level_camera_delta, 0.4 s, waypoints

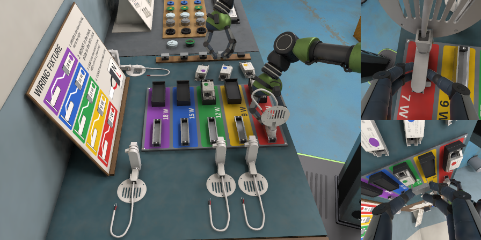R 123 627 997, 5 77 -64, 97 -20 -16, 19, tips 0 -20 145, 12 24 146, -12 10 143. L 259 724 753, 8 90 -42, -100 6 -6, 19, tips 0 17 143, 12 -19 146, -12 -20 146. Base. Camera 764, -2 69 73, 100 3 0

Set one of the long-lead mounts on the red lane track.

R501500500500500499485t500512496i500484495m500500500 L499498500500500501486t500493498i500507498m500507498 B500500500
